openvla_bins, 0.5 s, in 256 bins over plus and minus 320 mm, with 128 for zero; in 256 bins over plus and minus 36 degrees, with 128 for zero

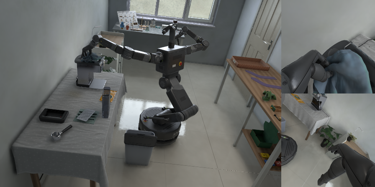R 416 -607 2644, -10 84 53, -99 -2 -15, 96, tips 15 -12 123, 21 106 124, 4 106 125, -13 107 122, -28 104 102. L -508 -348 2026, -9 85 52, 99 11 1, 4, tips 14 -30 125, 22 -49 125, 3 -50 127, -12 -48 122, -27 -88 110. Base. Camera 1887, 10 -84 -53

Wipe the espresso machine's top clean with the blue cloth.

128 128 128 128 128 128 255 128 128 128 128 128 128 128 128 128 128 128 128 128 128 128 116 123 133 128 128 128 1 128 128 128 128 128 128 128 128 128 128 128 128 128 128 128 128 128 128
